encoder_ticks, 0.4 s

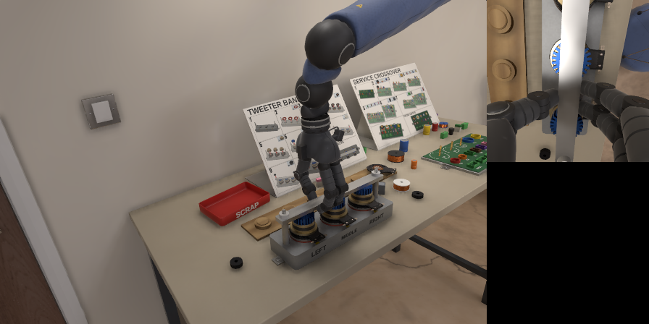R joints 120 14 -112 104 -70 25 9, 699 50 974, -2 -1 -100, -98 18 2, 21, tips 0 -21 174, 15 22 177, -15 22 177. Torso joints 581. Base. Camera 296 594 1382, 71 -58 -40, -66 -74 -11
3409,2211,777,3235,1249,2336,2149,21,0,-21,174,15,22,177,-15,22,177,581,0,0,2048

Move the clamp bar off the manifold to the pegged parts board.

3442,2186,739,3219,1269,2385,2144,6,0,11,157,15,-7,165,-15,-7,165,582,0,0,2048
